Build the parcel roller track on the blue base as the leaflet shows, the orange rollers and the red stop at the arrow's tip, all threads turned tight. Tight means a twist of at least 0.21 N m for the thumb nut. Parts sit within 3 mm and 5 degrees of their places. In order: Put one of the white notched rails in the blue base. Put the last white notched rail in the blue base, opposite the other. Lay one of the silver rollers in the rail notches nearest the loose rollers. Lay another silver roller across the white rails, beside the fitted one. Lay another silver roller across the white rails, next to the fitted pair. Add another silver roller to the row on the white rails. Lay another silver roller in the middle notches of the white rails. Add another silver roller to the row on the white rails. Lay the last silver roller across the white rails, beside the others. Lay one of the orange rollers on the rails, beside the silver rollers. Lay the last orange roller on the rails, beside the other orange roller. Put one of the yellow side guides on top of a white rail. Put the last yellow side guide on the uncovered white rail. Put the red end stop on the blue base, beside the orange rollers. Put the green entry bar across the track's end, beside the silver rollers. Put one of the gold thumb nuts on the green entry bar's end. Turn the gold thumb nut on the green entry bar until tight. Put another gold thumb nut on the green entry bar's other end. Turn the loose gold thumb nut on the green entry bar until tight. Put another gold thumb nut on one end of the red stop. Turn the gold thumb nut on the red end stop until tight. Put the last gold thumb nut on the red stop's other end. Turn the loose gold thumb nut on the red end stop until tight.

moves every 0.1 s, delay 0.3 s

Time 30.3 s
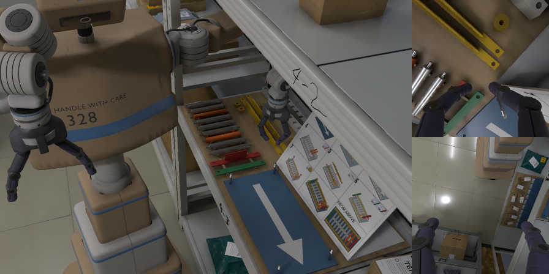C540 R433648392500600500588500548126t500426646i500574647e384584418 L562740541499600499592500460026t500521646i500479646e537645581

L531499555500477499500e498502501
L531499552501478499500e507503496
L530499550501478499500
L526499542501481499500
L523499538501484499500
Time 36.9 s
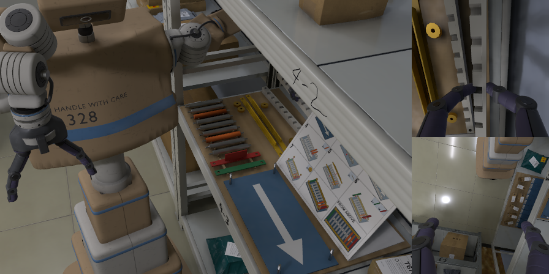C540 R433648391500600500588500548126t500426646i500574647e385584415 L591736591500600500595500533012t500515645i500486645e545637571

hold
hold
hold
hold
hold
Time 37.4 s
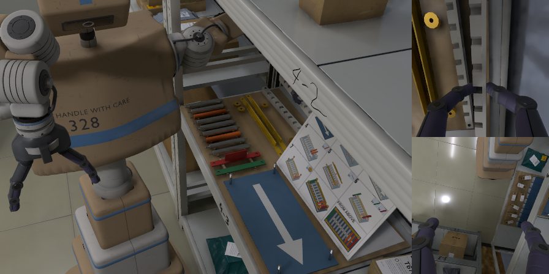C540 R435648387500600500587500549126t500426646i500574647e386584412 L592736589500600500594500533012t500515645i500486645e546637569

hold
hold
hold
hold
hold
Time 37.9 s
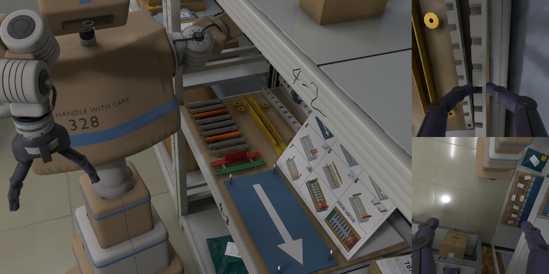C540 R435648387500600500587500549126t500426646i500574647e386584412 L593736588500600501594500533012t500515645i500486645e546637569

Le501507499
hold
Le500511500
Le500513501
hold
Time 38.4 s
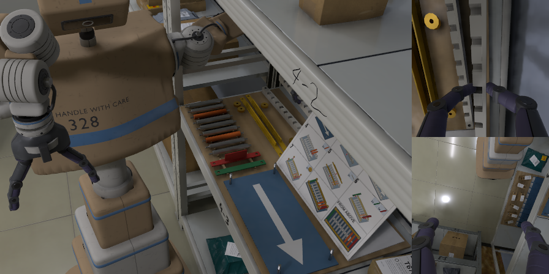C540 R435648387500600500587500549126t500426646i500574647e386584412 L593736588500600500594500533012t500515645i500486645e546639569

hold
hold
hold
L493498500
L486498500500501500500
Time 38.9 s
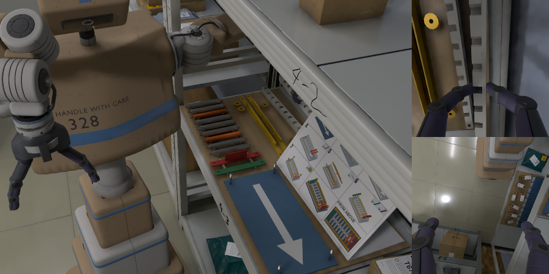C540 R435648387500600500587500549126t500426646i500574647e386584412 L592736588500600500594500533012t500515645i500486645e545642570

L476497500500502500500e479497519
L466497501500503500500
L455498499499504500500
L446498497499505500500
L443499490499505500500
